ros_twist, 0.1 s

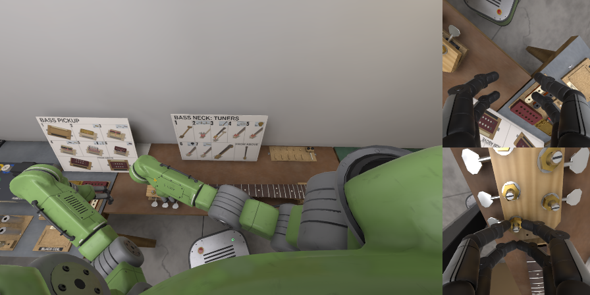R 367 117 64, -10 -18 -98, 89 -45 0, 14, tips 18 -15 146, 18 15 146, -18 6 142, -18 -5 143. L 385 412 134, 0 0 -100, -39 92 0, 55, tips 19 36 147, 18 -36 147, -18 -36 147, -18 35 147. Base. Head -16 57. Camera 99 -17 798, 52 -15 -84, -28 -96 0

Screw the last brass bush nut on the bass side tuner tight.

right_twist: {linear: {x: -0.021, y: 0.023, z: -0.002}, angular: {x: 0.00, y: 0.00, z: -2.06}}
right_gripper: {position: 0.000}
right_thumb: {thumb_x: 0.000, thumb_y: 0.000, thumb_z: 0.000}
right_index: {index_x: 0.000, index_y: 0.000, index_z: 0.000}
right_middle: {middle_x: 0.000, middle_y: 0.000, middle_z: 0.000}
right_ring: {ring_x: 0.000, ring_y: 0.000, ring_z: 0.000}
left_twist: {linear: {x: 0.000, y: 0.000, z: 0.000}, angular: {x: 0.00, y: 0.00, z: 0.00}}
left_gripper: {position: 0.055}
left_thumb: {thumb_x: 0.000, thumb_y: 0.000, thumb_z: 0.000}
left_index: {index_x: 0.000, index_y: 0.000, index_z: 0.000}
left_middle: {middle_x: 0.000, middle_y: 0.000, middle_z: 0.000}
left_ring: {ring_x: 0.000, ring_y: 0.000, ring_z: 0.000}
cmd_vel: {linear: {x: 0.000, y: 0.000}, angular: {z: 0.00}}
head: {pan: 0.00, tilt: 0.00}
